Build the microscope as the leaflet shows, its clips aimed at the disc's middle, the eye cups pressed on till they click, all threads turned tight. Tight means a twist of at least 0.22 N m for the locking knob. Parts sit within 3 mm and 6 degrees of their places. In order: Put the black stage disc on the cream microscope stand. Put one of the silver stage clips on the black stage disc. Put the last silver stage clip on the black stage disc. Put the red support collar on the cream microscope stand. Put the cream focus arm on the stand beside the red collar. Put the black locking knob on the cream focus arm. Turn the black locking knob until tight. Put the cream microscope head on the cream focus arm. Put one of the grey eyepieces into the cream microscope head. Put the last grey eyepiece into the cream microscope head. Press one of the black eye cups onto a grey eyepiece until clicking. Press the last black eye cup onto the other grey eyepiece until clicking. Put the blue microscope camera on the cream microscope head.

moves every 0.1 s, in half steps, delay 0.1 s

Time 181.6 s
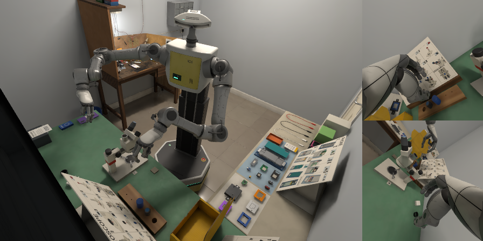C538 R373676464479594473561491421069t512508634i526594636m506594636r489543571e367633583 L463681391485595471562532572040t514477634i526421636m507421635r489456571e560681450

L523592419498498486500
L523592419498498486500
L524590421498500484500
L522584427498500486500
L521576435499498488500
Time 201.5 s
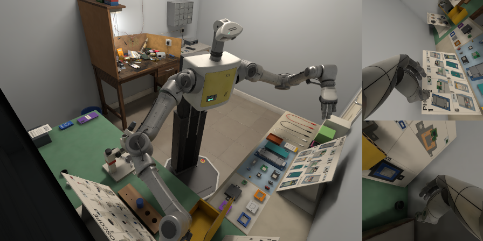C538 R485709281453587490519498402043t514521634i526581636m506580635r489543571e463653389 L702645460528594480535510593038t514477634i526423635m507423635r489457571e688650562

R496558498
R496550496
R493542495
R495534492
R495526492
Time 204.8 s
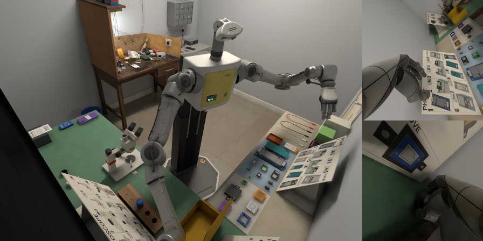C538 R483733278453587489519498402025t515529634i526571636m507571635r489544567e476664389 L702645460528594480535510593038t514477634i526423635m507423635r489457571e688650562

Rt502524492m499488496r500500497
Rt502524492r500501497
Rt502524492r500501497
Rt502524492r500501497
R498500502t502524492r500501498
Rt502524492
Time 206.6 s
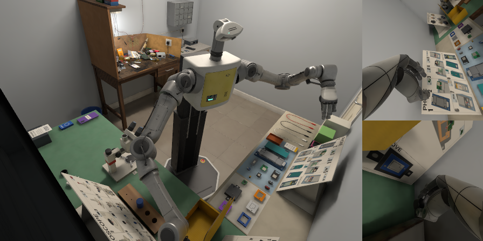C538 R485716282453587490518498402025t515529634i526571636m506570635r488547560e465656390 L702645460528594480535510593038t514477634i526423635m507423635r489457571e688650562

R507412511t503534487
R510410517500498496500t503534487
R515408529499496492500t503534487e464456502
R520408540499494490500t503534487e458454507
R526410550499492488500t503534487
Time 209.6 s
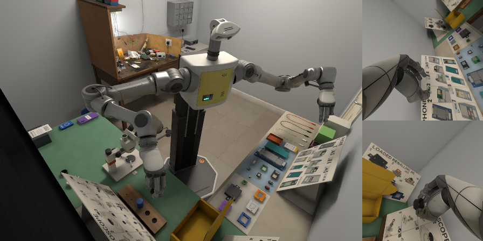C538 R476650341496594466534470411025t515529634i526571636m507570635r488547560e401623438 L689646449526594478542510590038t514477634i526423635m507423635r489457571e684650553

Rt503525492 B473477447
Rt503525492 B468474439
Rt503525492 B465472433
Rt503525492 B462470428
Rt503525492 B460468424
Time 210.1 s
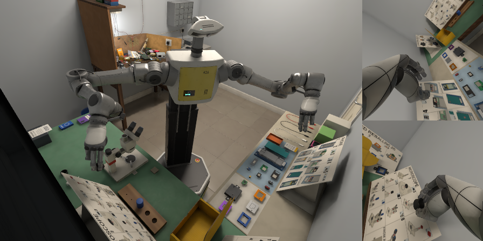C538 R422650366490594468515470406025t515529634i526571636m507570635r488547560e373623471 L654645428521594473560510580038t514477634i526423635m507423635r489457571e672650533

Rt503525492 B458466420
Rt503525492 B458466420
Rt503525492 B457466419
Rt503525492 B457467420
Rt503525492 B459468423
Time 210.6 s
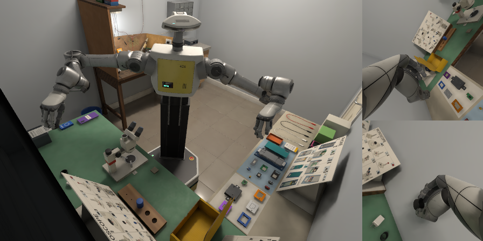C538 R350650428480594473484470406025t515529634i526571636m507570635r488547560e337623550 L589645411511594467583509556038t514477634i526423635m507423635r489457571e638650503

Rt503525492 B461469426
Rt503525492 B464471430
R504496500t503525492 B467473436
Rt503525492 B470475443
Rt503525492 B474478451
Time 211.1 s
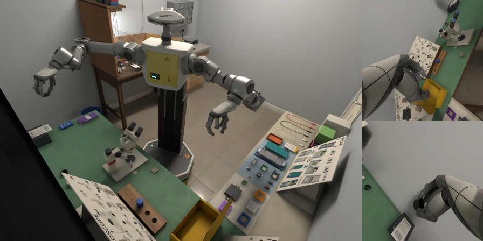C538 R311650490474594479460470413025t515529634i526571636m507570635r488547560e329623610 L539645413503594465594509533038t514477634i526423635m507423635r489457571e609650489

Rt503525492 B479482459
Rt503525492 B484486467
Rt503525492 B488490477
Rt503525492 B493494487
Rt503525492
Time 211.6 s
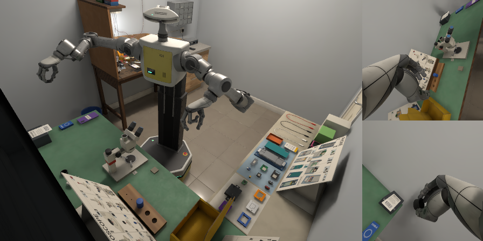C538 R300650519472594482451469418025t515529634i526571636m507570635r488547560e330623637 L517645418499594465597509523038t514477634i526423635m507423635r489457571e596650486

Rt503525492
Rt503525492
Rt503525492
Rt503525492
Rt503525492
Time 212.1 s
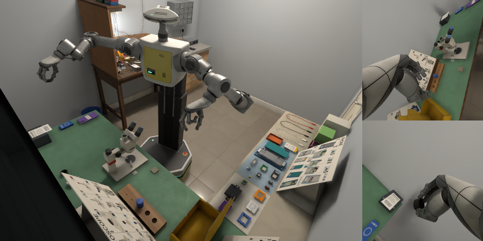C538 R300650519471594482451470418025t515529634i526571636m507570635r488547560e331623637 L517645418499594465597510522038t514477634i526423635m507423635r489457571e595650486

Rt503525492
Rt503525492
Rt503525492
Rt503525492
R506498495500498500500t503525492
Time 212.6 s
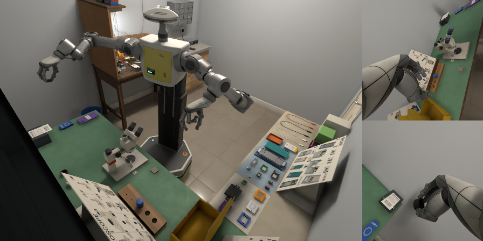C538 R300650519471594482451470418025t515529634i526571636m507570635r488547560e331623637 L517645418499594465597510523038t514477634i526423635m507423635r489457571e596650486

R514498478500492500500
R525498455502482502500
R541498431502474502500t504526492i498486496
R555496416502468502500t504530490i497484495m499486494
R566496406502464502500t505533488i497482494m499484493e471520415
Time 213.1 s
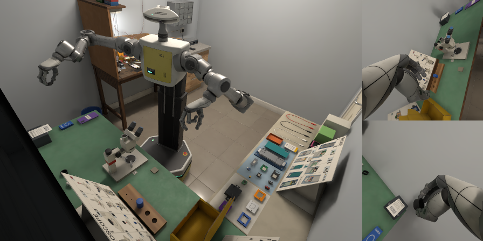C538 R307650507473594480464471411025t515529634i526571636m507570635r488547560e327618630 L517645418499594465597509523038t514477634i526423635m507423635r489457571e596650486

R576498405502462502500t505535487e473548404
R583498411502460502500t505534487
R592496418502460502500t505534487
R598498425500460502500t505534487m499483493
R603496430500462502500t505534487
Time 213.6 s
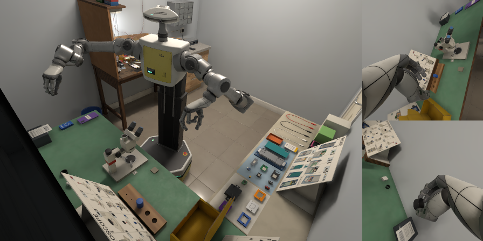C538 R328650482479594475498474403025t515530634i526571636m507570635r488547560e321626606 L517645418499594465597509523038t514477634i526423635m507423635r489457571e596650486

R608498438502464502500t505534487
R613498443502464500500t505534487m500484493
R613498451500464500500t505534487
R616498457500466500500t505534487
R616498461500468502500t505534487
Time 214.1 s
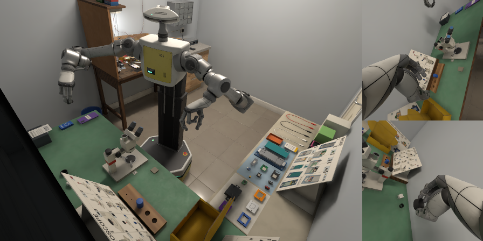C538 R361650464487595471533476409024t515529634i526571636m507570635r488547560e322634577 L518645418499594465597509523038t514477634i526423635m507423635r489457571e596650486

R616498461500468502500t505534487
R616498461500466500500t505534487
R616498461498466500500t505534487
R615498463496468502500t505534487
R615500469493468507500t505534487
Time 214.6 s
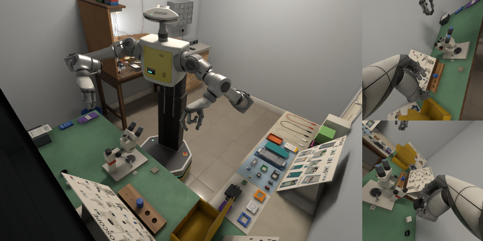C538 R393650452494594468559478423025t515529634i526571636m507570635r488547560e329637552 L518645418499594465597509523038t514477634i526423635m507423635r489457571e596650486

R620504477487468513500t505534486i497481493
R623510487482468520500t505534486
R625516499477470527500t505534487
R622520513470472535500t505534487
R619526525463476544500t505532488i496482494
